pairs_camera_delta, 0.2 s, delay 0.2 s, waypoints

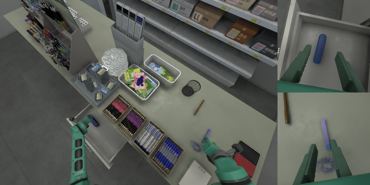R 385 266 541, 33 -6 94, 77 59 -24, 30. L -450 230 829, -35 0 94, 71 -65 26, 56. Base. Camera 1057, 0 -37 -93

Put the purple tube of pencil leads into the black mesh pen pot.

R: position x=+5 y=+3 z=+0 rotation rx=+0.0 ry=+0.5 rz=+0.7 | L: position x=+0 y=+1 z=+0 | base forward=+0 left=+0 turn_left=+0.1
